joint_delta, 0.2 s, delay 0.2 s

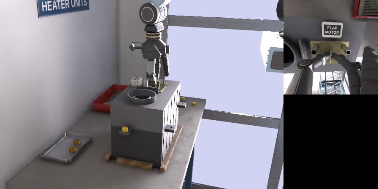R joints -35 40 -29 123 30 27 74, 581 69 270, -2 -9 -100, 0 -100 9, 3, tips 0 -15 175, 30 108 171, 0 11 178, -30 95 176. Torso joints 657. Base. Camera 276 1221 651, 28 -89 -35, -95 -30 2

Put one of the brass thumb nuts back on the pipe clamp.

R481476477501481525512534t500482500i500511492m500518500r500523486 B500500500
